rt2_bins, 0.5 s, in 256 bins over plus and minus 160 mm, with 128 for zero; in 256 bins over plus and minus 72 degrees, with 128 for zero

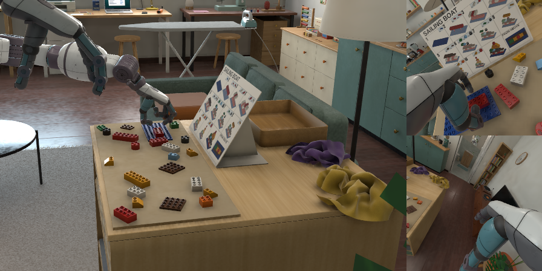R 632 -366 486, -1 0 -100, 100 0 -1, 119, tips 21 -14 152, 30 130 154, 6 130 155. L 709 635 58, -1 -2 -100, -95 -31 1, 22, tips 25 -28 133, 26 -87 135, 9 -54 85. Base. Camera 909 -1314 736, -1 94 -35, 100 2 2

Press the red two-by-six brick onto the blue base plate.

0 128 128 128 128 128 128 0 128 128 128 128 128 128 128 128 128 72 108 134 129 128 182 206 128 128 128 128 128 128 128 127 132 128 128 128
